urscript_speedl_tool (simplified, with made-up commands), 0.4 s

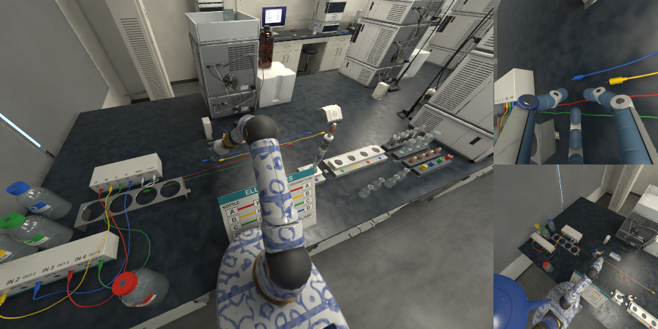R -198 681 686, -59 74 32, 66 67 -33, 29, tips 0 -23 147, 19 11 146, -20 11 146. Base. Camera 796, 0 75 66, 100 0 0

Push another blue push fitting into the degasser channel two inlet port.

speedl(in_tool([0.017, 0.031, 0.122, 0.00, -0.15, -0.17]), a=5)
rq_move(202)
set_thumb([0.000, 0.000, 0.000])
set_index([0.000, 0.000, 0.000])
set_middle([0.000, 0.000, 0.000])
set_base([0.000, 0.000, 0.000])
